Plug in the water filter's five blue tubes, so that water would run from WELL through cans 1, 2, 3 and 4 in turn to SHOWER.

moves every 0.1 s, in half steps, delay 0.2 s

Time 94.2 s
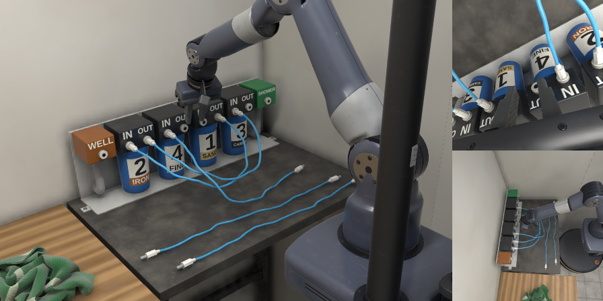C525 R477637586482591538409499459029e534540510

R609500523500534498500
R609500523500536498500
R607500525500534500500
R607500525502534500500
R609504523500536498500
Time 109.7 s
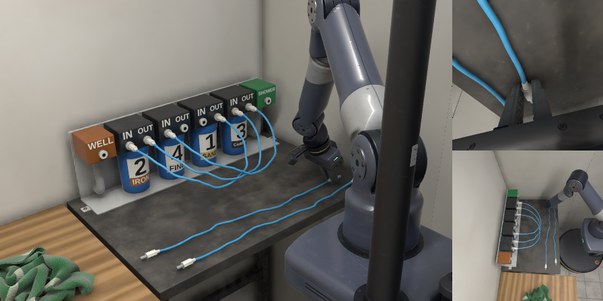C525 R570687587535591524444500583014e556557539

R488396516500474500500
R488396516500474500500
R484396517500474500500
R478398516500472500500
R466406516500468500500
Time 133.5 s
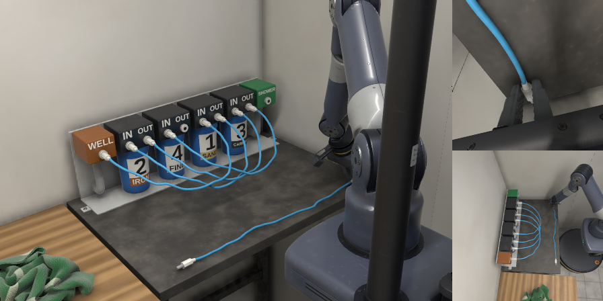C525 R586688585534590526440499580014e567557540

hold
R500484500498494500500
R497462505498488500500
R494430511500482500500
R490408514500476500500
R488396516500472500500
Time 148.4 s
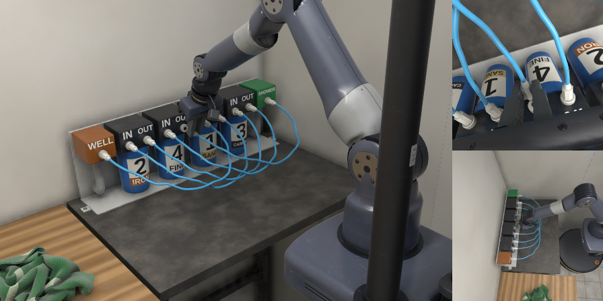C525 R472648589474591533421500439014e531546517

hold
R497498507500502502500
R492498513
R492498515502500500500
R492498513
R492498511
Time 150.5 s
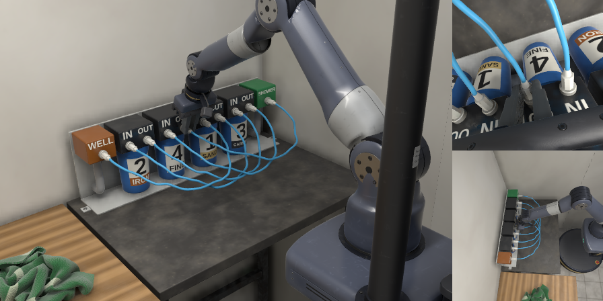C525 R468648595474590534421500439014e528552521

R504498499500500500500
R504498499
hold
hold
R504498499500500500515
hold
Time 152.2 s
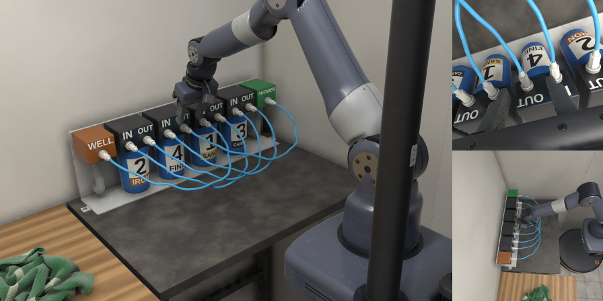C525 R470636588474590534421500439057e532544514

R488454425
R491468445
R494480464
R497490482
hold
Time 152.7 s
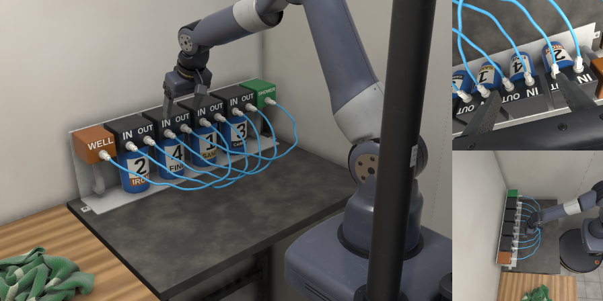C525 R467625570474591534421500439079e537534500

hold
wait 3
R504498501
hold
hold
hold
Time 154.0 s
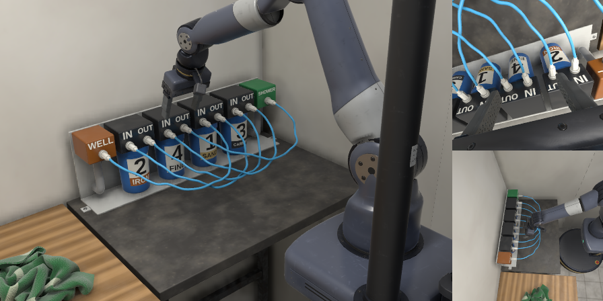C525 R466624569474591533421500439079e537534499

hold
hold
hold
hold
hold
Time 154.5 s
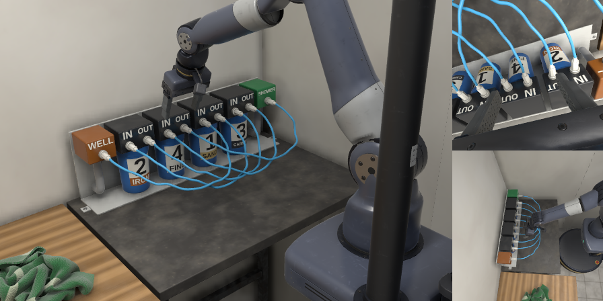C525 R466624569474591533421500439079e537534499

done
